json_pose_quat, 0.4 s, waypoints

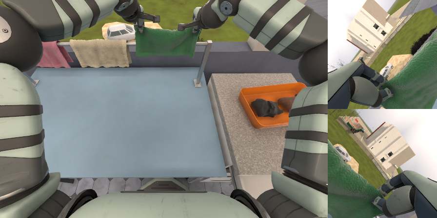R 693 -124 1182, 39 0 -92, 92 -1 39, 0, tips 15 33 103, 18 45 105, 7 45 105, -10 38 100. L 695 91 1184, 27 0 -96, -96 1 -27, 1, tips 14 -31 104, 19 -46 106, 5 -44 106, -10 -41 100. Base. Head 0 57. Camera 126 0 1476, 54 0 -84, 0 -100 0
{"right": {"position": [0.693, -0.124, 1.182], "rotation": [0.139, 0.698, 0.688, 0.143], "gripper": 0.000, "thumb": [0.015, 0.033, 0.103], "index": [0.018, 0.045, 0.105], "middle": [0.007, 0.045, 0.105], "ring": [-0.010, 0.038, 0.100]}, "left": {"position": [0.695, 0.091, 1.184], "rotation": [0.098, -0.697, 0.704, -0.096], "gripper": 0.001, "thumb": [0.014, -0.031, 0.104], "index": [0.019, -0.046, 0.106], "middle": [0.005, -0.044, 0.106], "ring": [-0.010, -0.041, 0.100]}, "base": [0.000, 0.000, 0.000], "head": [0.000, 1.000]}

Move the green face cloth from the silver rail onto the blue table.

{"right": {"position": [0.639, -0.124, 1.174], "rotation": [0.114, 0.702, 0.693, 0.118], "thumb": [0.018, 0.065, 0.084], "index": [0.016, 0.022, 0.093], "middle": [0.005, 0.034, 0.099]}, "left": {"position": [0.641, 0.093, 1.176], "rotation": [0.103, -0.696, 0.702, -0.106], "gripper": 0.000, "thumb": [0.018, -0.068, 0.082], "index": [0.015, -0.021, 0.093], "middle": [0.004, -0.031, 0.099], "ring": [-0.010, -0.040, 0.100]}}
